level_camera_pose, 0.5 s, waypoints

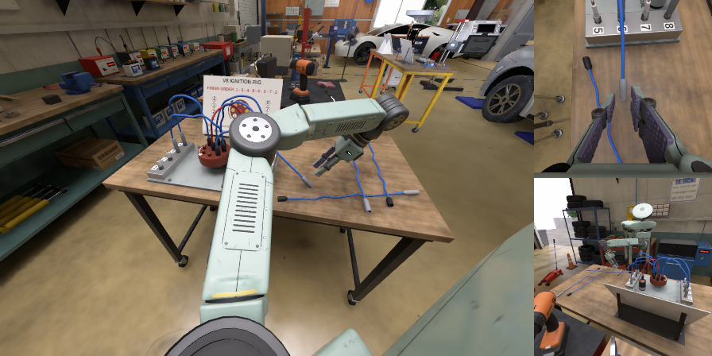R 185 392 494, -49 86 15, 28 0 96, 25. Base. Head -29 41. Camera 1350, 0 66 75, 100 0 0
R546598373451586515528500596025 B500500500 E500500

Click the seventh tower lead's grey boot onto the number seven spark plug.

R548598373450585512523500597025
